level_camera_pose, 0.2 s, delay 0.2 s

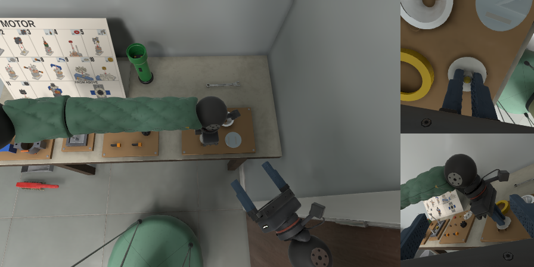R 144 553 72, -52 7 85, 78 43 45, 110. L 42 748 235, 0 100 0, 12 0 -99, 12. Camera 789, 2 95 31, 100 -2 0
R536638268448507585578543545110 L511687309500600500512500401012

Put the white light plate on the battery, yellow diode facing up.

L508674312500600500513500401009
